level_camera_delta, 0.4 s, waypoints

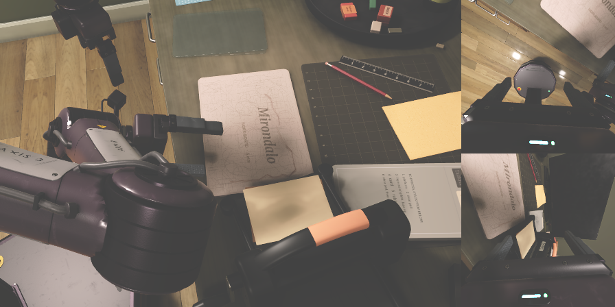R -67 619 427, 94 32 12, 32 -95 4, 110. L -253 565 591, 0 100 0, 59 0 -81, 110. Camera 1507, -4 83 56, 100 4 0

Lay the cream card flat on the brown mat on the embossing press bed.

done
